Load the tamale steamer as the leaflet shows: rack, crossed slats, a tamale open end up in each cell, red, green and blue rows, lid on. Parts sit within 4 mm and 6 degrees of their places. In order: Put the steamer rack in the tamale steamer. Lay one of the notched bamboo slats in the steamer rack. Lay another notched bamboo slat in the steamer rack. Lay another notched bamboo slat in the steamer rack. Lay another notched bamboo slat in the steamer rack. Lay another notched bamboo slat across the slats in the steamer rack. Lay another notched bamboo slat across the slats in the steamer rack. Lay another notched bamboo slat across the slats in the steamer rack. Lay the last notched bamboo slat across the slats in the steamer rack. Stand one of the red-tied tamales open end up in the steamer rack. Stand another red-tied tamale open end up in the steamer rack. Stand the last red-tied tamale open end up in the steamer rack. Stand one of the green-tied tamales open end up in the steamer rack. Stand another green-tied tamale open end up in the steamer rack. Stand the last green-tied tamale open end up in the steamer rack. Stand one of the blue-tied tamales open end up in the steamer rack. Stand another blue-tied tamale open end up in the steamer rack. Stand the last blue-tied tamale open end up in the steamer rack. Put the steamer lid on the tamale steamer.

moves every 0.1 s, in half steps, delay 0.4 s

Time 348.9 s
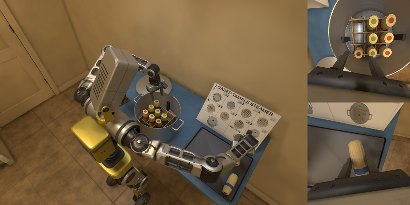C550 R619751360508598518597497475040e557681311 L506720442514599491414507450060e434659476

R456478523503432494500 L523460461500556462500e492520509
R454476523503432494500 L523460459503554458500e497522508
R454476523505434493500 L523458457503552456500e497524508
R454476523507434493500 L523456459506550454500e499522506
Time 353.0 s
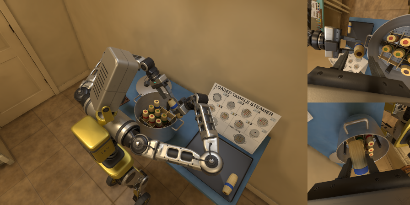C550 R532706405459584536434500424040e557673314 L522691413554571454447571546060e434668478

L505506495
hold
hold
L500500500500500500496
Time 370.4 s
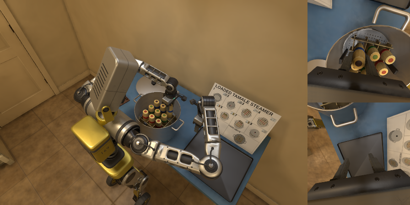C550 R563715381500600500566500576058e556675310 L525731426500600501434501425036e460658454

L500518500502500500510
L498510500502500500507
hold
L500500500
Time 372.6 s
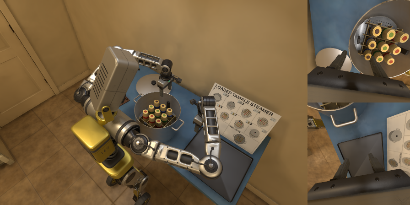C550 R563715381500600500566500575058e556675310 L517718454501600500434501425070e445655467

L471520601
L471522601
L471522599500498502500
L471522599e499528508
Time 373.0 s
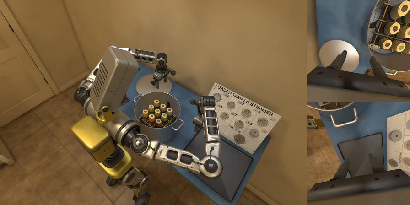C550 R563715381500600500566500575058e556675310 L511722476501600500434501425070e438659474

L471526597e505528505
L472540591
L476558581
L483578562
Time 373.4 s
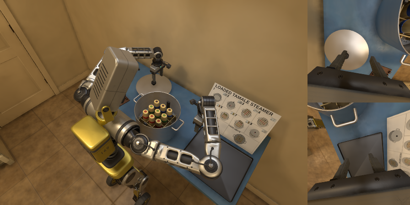C550 R563715381500600500566500575058e556675310 L504727498500600500435500424070e436666477

L491590541
L496588522
L499574508
L502548502
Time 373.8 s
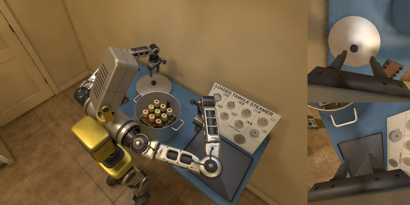C550 R563715381500600500566500575058e556675310 L499735515500600499435499424070e438673477

L502526500
hold
hold
hold
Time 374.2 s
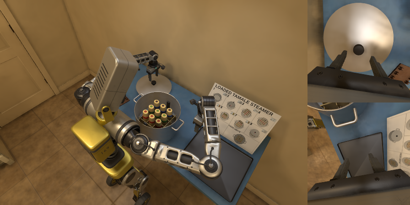C550 R563715381500600500566500575058e556675310 L498753521500600500435499424070e443686476

L500500500
L500504500
L500518500
L500534498
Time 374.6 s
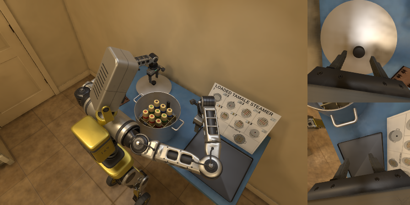C550 R563715381500600500566500575058e556675310 L498756521500600500435500424070e443688475

L500538500
L500534500
L500526500
L500518500
L500510500
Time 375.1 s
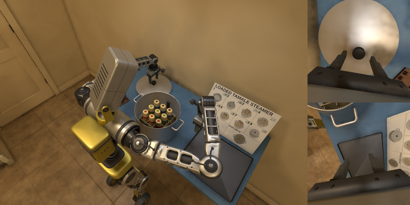C550 R563715381500600500566500575058e556675310 L498760521500600500435500424070e444690475

L500504500
hold
L500500500500500500460
L500500500500500500460
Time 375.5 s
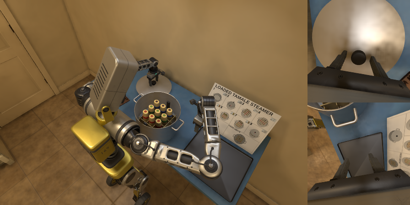C550 R563715381500600500566500575058e556675310 L498766521500600500435500424070e447695472

L500500500500500500460
L500500500500500500490
L500496500500500500490
L500478500500500500490
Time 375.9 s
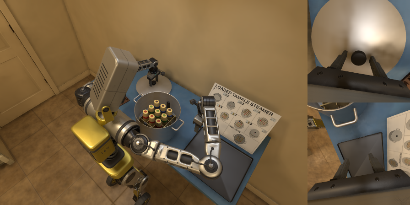C550 R563715381500600500566500575058e556675310 L498766521500600500435500424053e447695472

L500454502e487460514
L500420502e481444519
L500396500e477436516
L501386496e478430512
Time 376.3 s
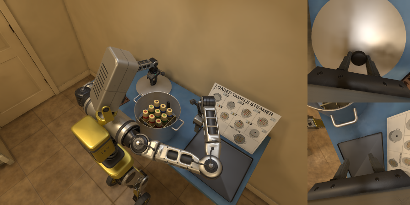C550 R563715381500600500566500575058e556675310 L498766520500600500435500424041e446695472

L501388492
L501390482
L502390474
L502396462
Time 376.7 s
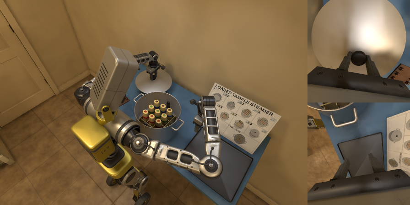C550 R563715381500600500566500576058e556674310 L498745521500600500435500424041e441680477

L504402450e479438494
L507410436e477436490
L507420422e475442490
L507432412e475450490
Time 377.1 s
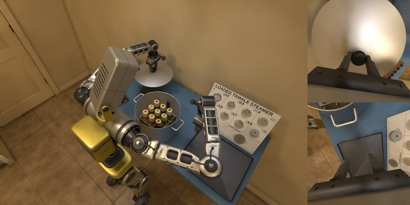C550 R563715381500600500566500575058e556675310 L498725516500600500435500424041e438671477

L506442406e480456488
L509454400e486460485
L509462396e492466485
L510468394e497468481
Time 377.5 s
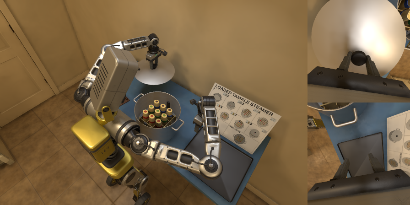C550 R563715381500600500566500575058e556675310 L499705499500600500435500424041e432655475

L510470392e504468478
L510472390e508470475
L510472392e513470474
L510474392e517472470
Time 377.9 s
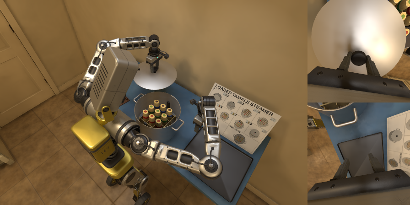C550 R563715381500600500566500575058e556675310 L501697477500600500435500424041e429647472

L508474392e520472467
L508480392e524474464
L510490394e527478462
L508522406e529490470
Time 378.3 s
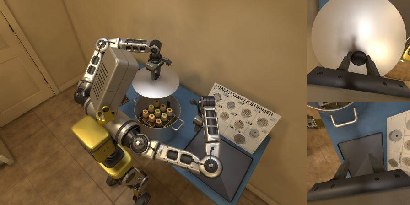C550 R563715381500600500566500575058e556675310 L503692457500600500435500424041e431642468

L505554422e529502483
L504570452e525512494
L502568478e518518503
L501546494e509516506
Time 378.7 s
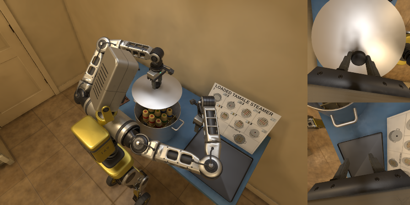C550 R563715381500600500566500575058e556675310 L505691431500600500435500424041e438636458

L500522500e503508505
Le500502502
hold
hold
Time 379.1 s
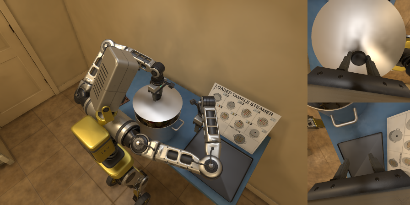C550 R563715381500600500566500576058e556675310 L505704425500600500435500424041e442639458

hold
L500526498
L500550498
L500552498
L500536500e510508500
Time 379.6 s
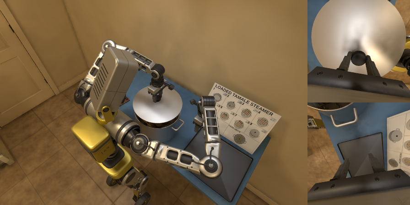C550 R563715381500600500566500575058e556675310 L505706425500600500435500424041e442640458

L500524498
L500518500
L500516500
L500514500
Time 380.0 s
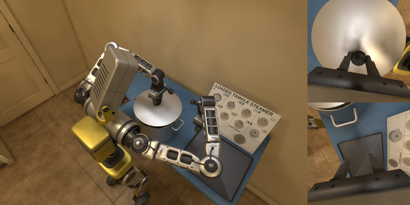C550 R563715381500600500566500575058e556675310 L505715425500600500435500424041e444643459

L500512498
L498512500
L498508500
hold
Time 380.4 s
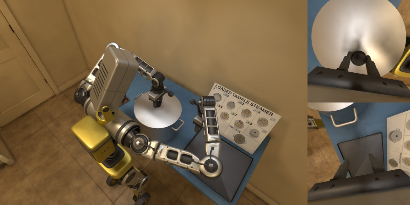C550 R563715381500600500566500576058e556675310 L506719425500600500435500424041e446644460

hold
L500498500
hold
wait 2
L500500500500500500521
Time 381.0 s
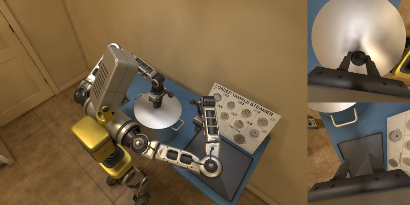C550 R563715381500600500566500575058e556675310 L506721424500600500435500424041e446645460

hold
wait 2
L500494500
L498478500
L493458505
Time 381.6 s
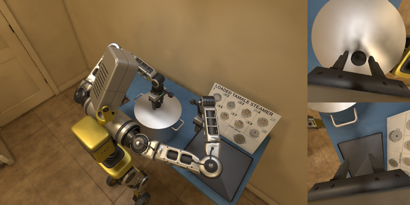C550 R563715381500600500566500575058e556675310 L506721424500600500435500424062e446645460

L482436511
L464428522e450466510
L437446538e427470524
L418464551e411484536
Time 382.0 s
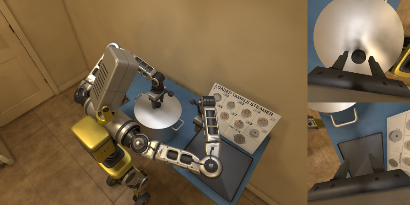C550 R563715381500600500566500575058e556675310 L505716425500600500435500424062e444644460

L414472554e404496539
L418474551e408500531
L432480541
L450486530
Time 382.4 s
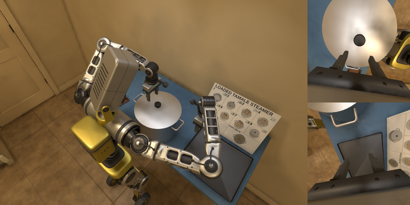C550 R563715381500600500566500575058e556675310 L493704432501600500435500424062e429638465

L477494516
hold
hold
L500500500
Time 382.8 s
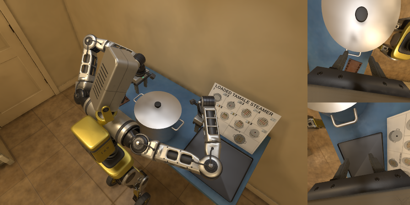C550 R563715381500600500566500576058e556675310 L479700441501600500435500424062e415638470

hold
hold
hold
hold
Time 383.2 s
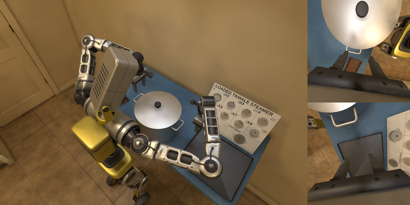C550 R563715381500600500566500575058e556675310 L478699442500600500435500424062e412639471

hold
hold
hold
hold
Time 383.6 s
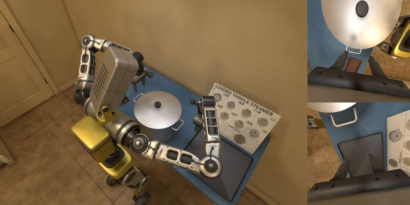C550 R563715381500600500566500575058e556675310 L478699442500600500435500424062e412639471

hold
hold
hold
hold
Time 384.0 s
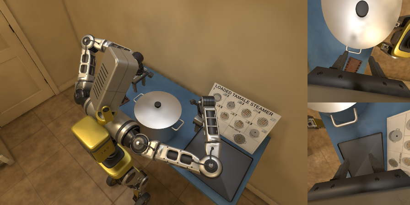C550 R563715381500600500566500575058e556675310 L478699442500600500435500424062e412639471

done
